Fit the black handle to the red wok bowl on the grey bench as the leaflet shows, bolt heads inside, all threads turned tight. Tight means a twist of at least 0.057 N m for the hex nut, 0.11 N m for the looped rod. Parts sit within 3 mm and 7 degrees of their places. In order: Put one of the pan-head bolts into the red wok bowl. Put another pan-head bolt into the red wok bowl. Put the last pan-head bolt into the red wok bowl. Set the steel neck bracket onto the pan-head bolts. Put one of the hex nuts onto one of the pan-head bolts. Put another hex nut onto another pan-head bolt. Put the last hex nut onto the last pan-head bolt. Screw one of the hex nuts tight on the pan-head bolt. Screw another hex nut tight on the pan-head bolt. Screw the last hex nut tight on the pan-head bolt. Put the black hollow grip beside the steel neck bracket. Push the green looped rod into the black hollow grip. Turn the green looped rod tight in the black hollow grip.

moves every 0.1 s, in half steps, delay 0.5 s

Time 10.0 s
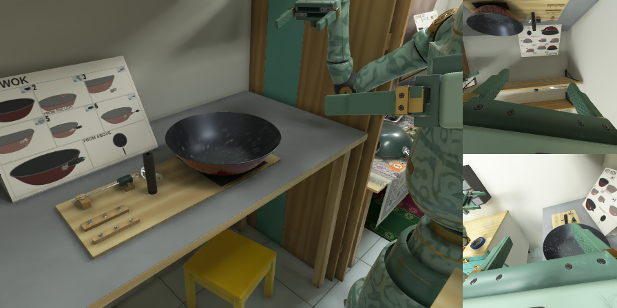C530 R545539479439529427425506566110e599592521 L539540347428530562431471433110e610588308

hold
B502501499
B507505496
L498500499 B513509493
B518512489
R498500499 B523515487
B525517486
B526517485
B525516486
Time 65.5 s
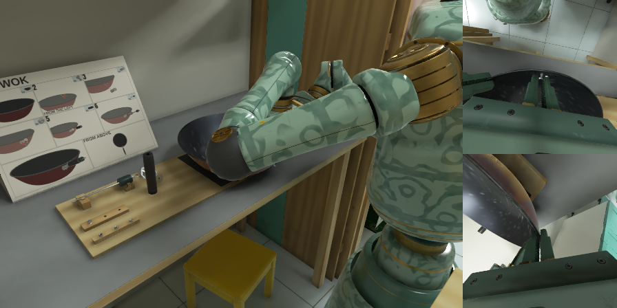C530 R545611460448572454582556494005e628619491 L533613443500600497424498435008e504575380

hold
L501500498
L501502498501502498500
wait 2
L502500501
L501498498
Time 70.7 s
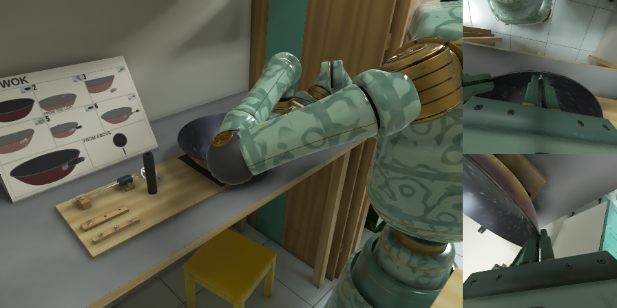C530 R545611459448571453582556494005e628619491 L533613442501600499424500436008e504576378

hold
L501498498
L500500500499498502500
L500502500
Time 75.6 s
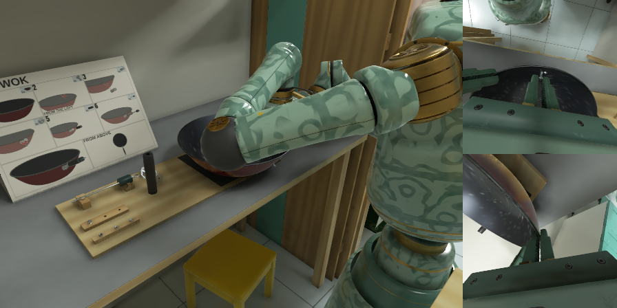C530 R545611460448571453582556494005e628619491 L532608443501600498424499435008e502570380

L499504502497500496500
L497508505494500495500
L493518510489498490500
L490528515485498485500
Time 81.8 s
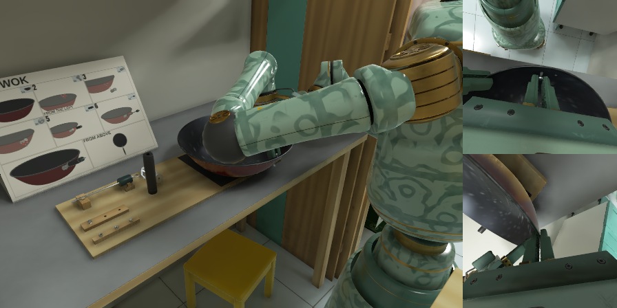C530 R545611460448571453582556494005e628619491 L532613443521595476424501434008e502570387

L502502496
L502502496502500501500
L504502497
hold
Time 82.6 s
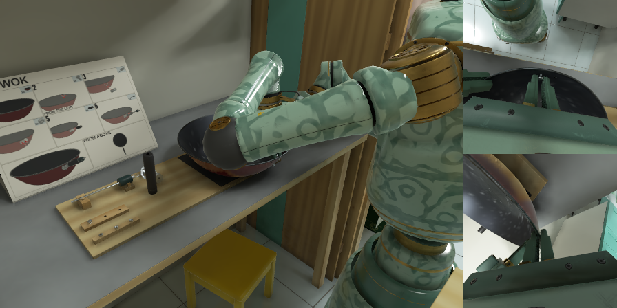C530 R545611460448571453582556494005e628619491 L533613442517597483425501434008e502571383

L501500498500500500510
L500500500500500500506
hold
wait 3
L498492504
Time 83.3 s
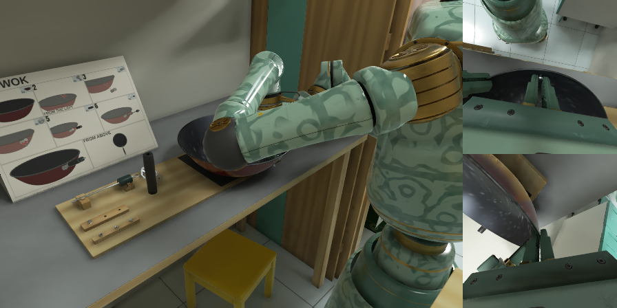C530 R545611460448572453582556495005e628619492 L533613442516597483425501434018e502572383

L495480506
L494460508
L489444508502500501504
L470440509507502504500
L445446510517504507500
L413464506526506511500e497492453
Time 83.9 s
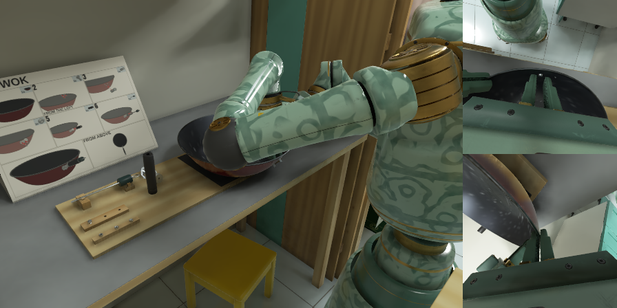C530 R545611460448571453582556494005e628619492 L533613443517597483425501434014e502571383

L387480504532508517500e505518439
L378488492532506521500
L375490480528502524500
L376488469524496524500
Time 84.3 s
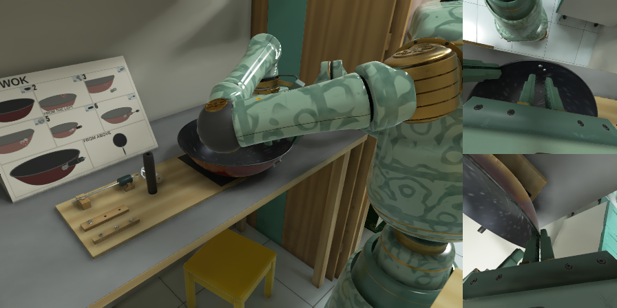C530 R545611460448571453582556494005e628619492 L529602445515598485425502434018e500563384

L378488461521490525500
L382488454521486525500
L380490448521482525500
L381494447522474523500e526534459
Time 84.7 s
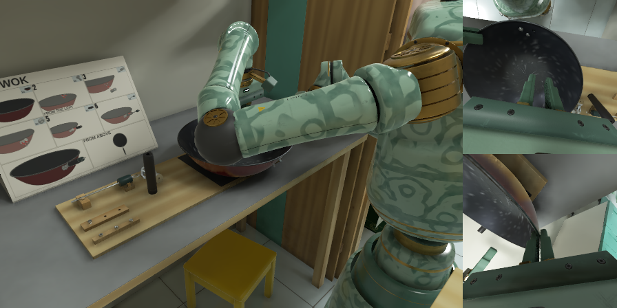C530 R545611460448571453582556494005e628618491 L507597445505600506421507439018e500565373

L383498447525468522500
L382506445526460523500
L384514441525454525500
L392530439521450525500
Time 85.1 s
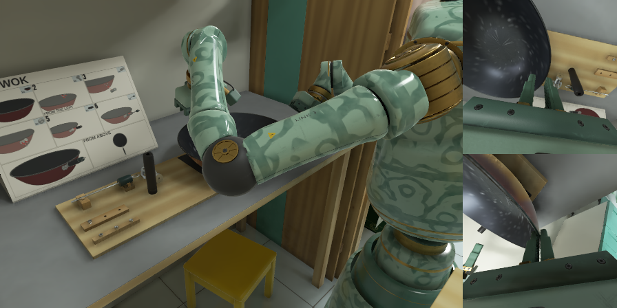C530 R545611460448571453582556494005e628618492 L481594438487597523424505436018e504571361

L398544435516446526500e530540491
L412560431507442529500
L425572427500440530500
L446580431495444531500
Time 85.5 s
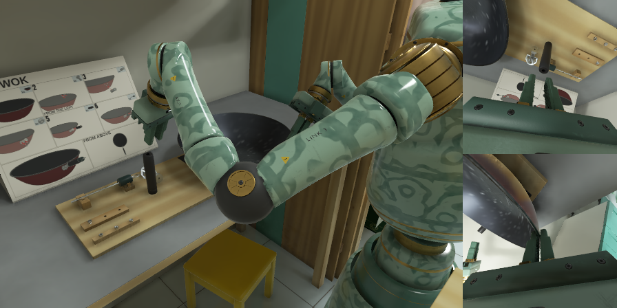C530 R545611460448572453582556494005e628619492 L456594427467588534439507421018e509577354

L466580437489450533500
L482564452490460528500
L493542469492474520500
L499522486495486513500
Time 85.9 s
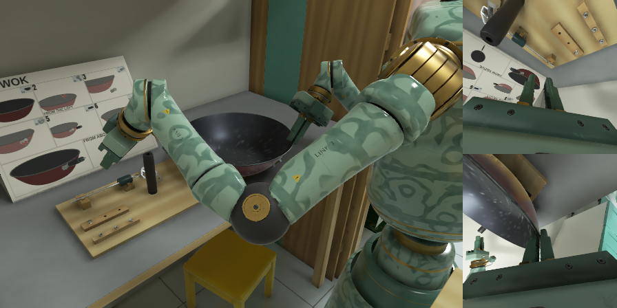C530 R545611460448572453582556494005e628618491 L434603413440576524473509404018e515584351

hold
hold
hold
L502512501500500500497
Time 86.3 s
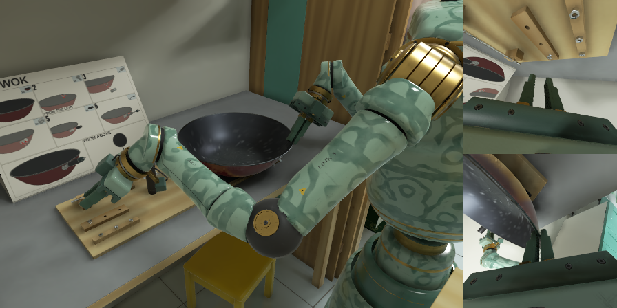C530 R545611460448572453582556494005e628618491 L425619399422562496507502400018e521593354

L502522501
L501528503
L499526502
L500518500
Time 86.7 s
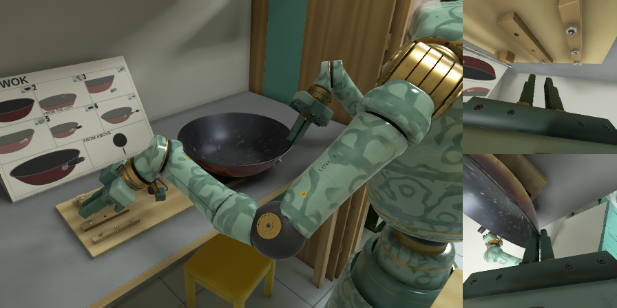C530 R545611460448572453582556494005e628618491 L424622398419557490513500401018e522595355

L500512500
hold
hold
L500498500500500500485
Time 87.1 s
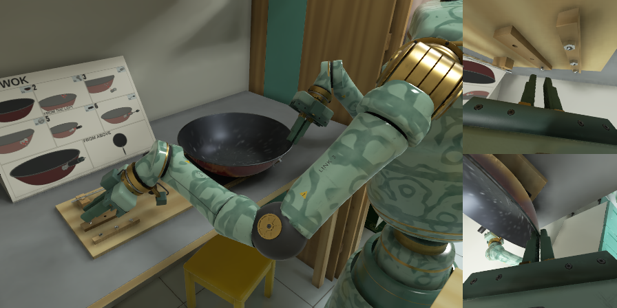C530 R545611460448572453582556494005e628618491 L424626398419557490513500401015e523596355

hold
hold
hold
hold
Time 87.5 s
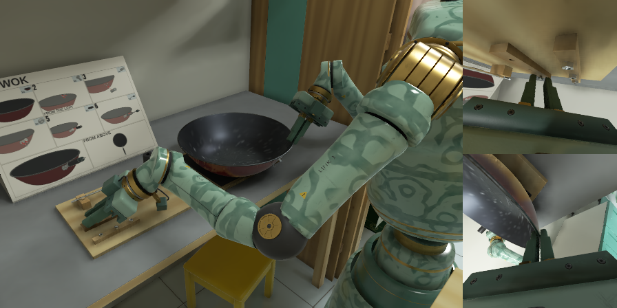C530 R545611460448571453582556494005e628618491 L424629398419557490513500401015e523596356

hold
L503494499
L503486499
L500472500e499500502
L502454501501500498500
L511434506505506491500
L521418511509512482500
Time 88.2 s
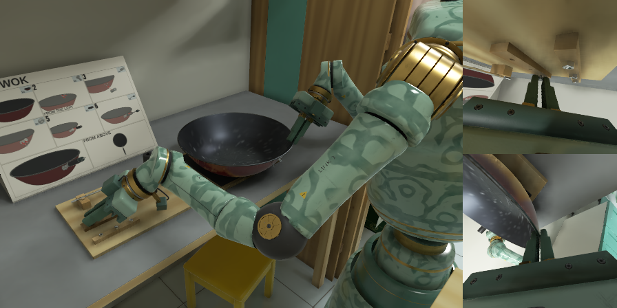C530 R545611460448571453582556494005e628618491 L424629398419557490513500401008e523596356

L542418522515520472500
L566428530516526461500
L591448537515530454500
L610466544515530447500
